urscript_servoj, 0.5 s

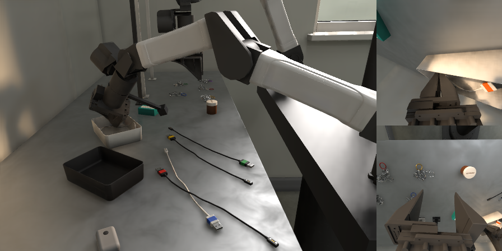R joints 4 25 89 67 88 7, 391 -265 109, -2 2 -100, 5 100 2, 75. L joints 26 72 35 32 87 42, 629 -26 18, 55 -34 -76, -10 88 -46, 0. Camera 368 718 335, 7 -92 -39, -100 -6 -2
servoj([0.0751, 0.4420, 1.5542, 1.1640, 1.5446, 0.1201]) # right
rq_move(0) # right
servoj([0.4610, 1.2604, 0.6181, 0.5593, 1.5140, 0.7317]) # left
rq_move(255) # left

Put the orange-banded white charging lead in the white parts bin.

servoj([0.4618, 1.2593, 0.6157, 0.5463, 1.5065, 0.7325]) # left
rq_move(202) # left
